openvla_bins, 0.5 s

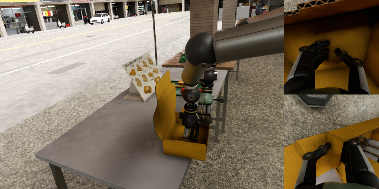R 329 139 1076, -10 100 -3, -41 -6 -91, 0, tips 0 -10 144, 23 9 147, 0 6 146, -23 3 145. L 227 214 968, 5 92 39, -57 35 -75, 13, tips 0 17 143, 23 -13 144, 0 -13 145, -23 -14 145. Base. Camera 614, -9 -92 -39

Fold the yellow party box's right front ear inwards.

128 128 128 128 128 128 0 128 132 124 128 124 126 128 125 126 128 125 126 125 118 122 127 124 125 46 128 130 128 128 125 128 128 125 128 128 124 128 128 128 128
